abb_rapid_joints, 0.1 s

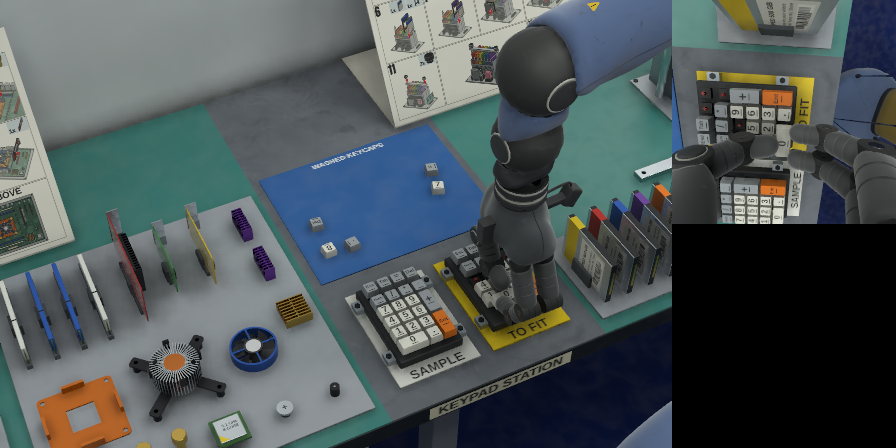R joints 106 22 -110 125 -71 5 5, 572 -7 899, 0 0 -100, -99 -12 0, 10, tips 0 -17 159, 15 15 160, -15 15 160. Torso joints 654. Camera -237 438 1964, 67 -19 -72, -31 -95 -3
MoveAbsJ [106.2,21.6,-109.5,124.7,-70.8,4.6,4.5], vmax, fine, tool0;
g_MoveTo 9.8;
Set_thumb [0.0,-17.4,158.7];
Set_index [15.2,14.9,160.4];
Set_middle [-15.2,14.9,160.3];
Set_torso [654.1];

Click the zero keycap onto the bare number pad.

MoveAbsJ [106.0,21.6,-109.6,124.6,-70.8,4.5,4.3], vmax, fine, tool0;
g_MoveTo 0.0;
Set_thumb [0.0,-14.1,156.7];
Set_index [15.2,12.1,159.1];
Set_middle [-15.2,12.1,159.0];
